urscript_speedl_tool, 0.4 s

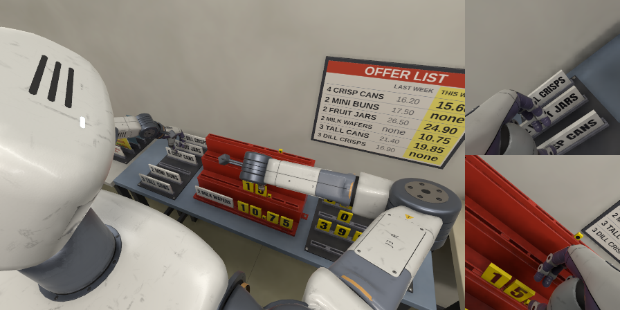R 61 611 524, 2 100 6, 43 -7 90, 26, tips 15 26 124, 24 67 125, 7 67 125, -10 40 62, -22 40 55. L -293 685 817, 2 100 3, -45 4 -89, 26, tips 15 -27 124, 24 -68 125, 6 -68 125, -10 -40 66, -21 -39 60. Base. Camera 1571, -5 67 74, 100 8 0

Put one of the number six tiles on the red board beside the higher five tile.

speedl(in_tool([-0.225, 0.042, -0.025, 0.01, 0.00, 0.00]), a=5) # right
rq_move(186) # right
set_thumb([0.000, 0.004, -0.001]) # right
set_index([0.000, 0.000, 0.000]) # right
set_middle([0.000, -0.003, 0.002]) # right
set_ring([0.000, -0.002, 0.007]) # right
set_little([-0.001, 0.000, 0.004]) # right
speedl(in_tool([0.000, 0.000, 0.000, 0.00, 0.00, 0.00]), a=5) # left
rq_move(185) # left
set_thumb([0.000, 0.000, 0.000]) # left
set_index([0.000, 0.000, 0.000]) # left
set_middle([0.000, 0.000, 0.000]) # left
set_ring([0.000, 0.000, 0.000]) # left
set_little([0.000, 0.000, 0.000]) # left
set_base([0.000, 0.000, 0.000])
